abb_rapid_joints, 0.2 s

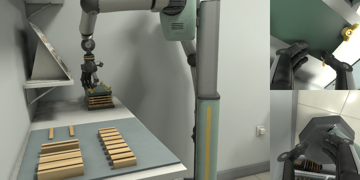R joints -26 14 -57 36 15 -10 -80, -99 -230 511, 1 0 -100, -71 71 -1, 31, tips 0 -25 145, 23 23 146, 0 24 147, -23 23 146. L joints 89 23 -110 91 -70 -1 124, 525 112 985, -1 0 -100, -83 56 1, 31, tips 0 24 144, 23 -25 147, 0 -25 146, -23 -25 147. Torso joints 895. Base. Camera 31 1357 1236, 19 -96 -21, -98 -19 -3
T_ROB_R: MoveAbsJ [-25.8,14.0,-57.3,36.0,15.4,-9.7,-80.5], vmax, fine, tool0;
T_ROB_R: g_MoveTo 31.3;
T_ROB_R: Set_thumb [0.0,-25.4,145.0];
T_ROB_R: Set_index [23.0,23.1,146.2];
T_ROB_R: Set_middle [0.0,23.6,146.7];
T_ROB_R: Set_ring [-23.0,23.4,146.3];
T_ROB_L: MoveAbsJ [89.2,23.4,-110.1,91.4,-69.6,-0.8,123.9], vmax, fine, tool0;
T_ROB_L: g_MoveTo 31.1;
T_ROB_L: Set_thumb [0.0,23.6,144.0];
T_ROB_L: Set_index [23.0,-25.0,146.5];
T_ROB_L: Set_middle [0.0,-25.2,146.4];
T_ROB_L: Set_ring [-23.0,-25.0,146.8];
Set_torso [895.4];
Set_base [0.0,0.0,0.0];

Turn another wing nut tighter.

T_ROB_R: MoveAbsJ [-26.4,14.9,-57.1,38.1,15.4,-10.7,-80.7], vmax, fine, tool0;
T_ROB_R: g_MoveTo 30.5;
T_ROB_R: Set_thumb [0.0,-25.6,145.4];
T_ROB_R: Set_index [23.0,23.4,146.8];
T_ROB_R: Set_middle [0.0,23.1,146.3];
T_ROB_R: Set_ring [-23.0,23.6,146.3];
T_ROB_L: MoveAbsJ [89.8,26.8,-110.6,95.4,-69.4,-1.6,124.4], vmax, fine, tool0;
T_ROB_L: g_MoveTo 32.8;
T_ROB_L: Set_thumb [0.0,25.0,144.2];
T_ROB_L: Set_index [23.0,-25.5,146.8];
T_ROB_L: Set_middle [0.0,-25.7,146.6];
T_ROB_L: Set_ring [-23.0,-25.1,146.8];
Set_torso [892.4];
